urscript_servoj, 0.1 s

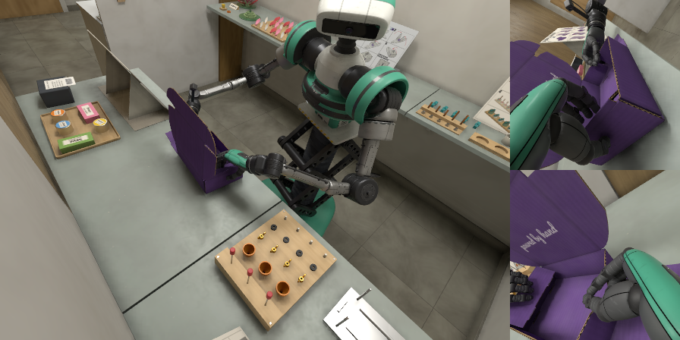R joints 35 36 -28 76 114 -52 4, 568 -119 876, -20 94 -28, 98 19 -6, 0, tips 18 40 124, 17 52 124, 6 43 70, -10 41 64, -22 40 58. L joints 24 31 -17 108 70 -60 -63, 528 97 884, 47 -23 -85, -14 93 -33, 36, tips 16 -22 124, 21 -72 125, 4 -73 125, -13 -70 121, -27 -72 109. Torso joints 237. Base. Camera 779 671 1574, -37 -57 -73, -89 45 11
servoj([0.6115, 0.6302, -0.4923, 1.3309, 1.9861, -0.9043, 0.0741]) # right
rq_move(255) # right
set_thumb([0.018, 0.040, 0.124]) # right
set_index([0.017, 0.052, 0.124]) # right
set_middle([0.006, 0.043, 0.070]) # right
set_ring([-0.010, 0.041, 0.064]) # right
set_little([-0.022, 0.040, 0.058]) # right
servoj([0.4238, 0.5448, -0.3026, 1.8922, 1.2267, -1.0473, -1.0938]) # left
rq_move(159) # left
set_thumb([0.016, -0.022, 0.124]) # left
set_index([0.021, -0.072, 0.125]) # left
set_middle([0.004, -0.073, 0.125]) # left
set_ring([-0.013, -0.070, 0.121]) # left
set_little([-0.027, -0.072, 0.109]) # left
set_torso([0.237])
set_base([0.000, 0.000, 0.0000])

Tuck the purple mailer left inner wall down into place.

servoj([0.6124, 0.6189, -0.4958, 1.3102, 1.9877, -0.9100, 0.0655]) # right
set_thumb([0.015, 0.038, 0.124]) # right
set_index([0.016, 0.056, 0.125]) # right
set_middle([0.006, 0.043, 0.072]) # right
set_little([-0.021, 0.040, 0.059]) # right
servoj([0.4450, 0.5625, -0.3702, 1.9508, 1.0425, -1.0533, -1.0156]) # left
rq_move(204) # left
set_thumb([0.015, -0.026, 0.123]) # left
set_index([0.021, -0.071, 0.125]) # left
set_base([0.000, 0.000, 0.0003])
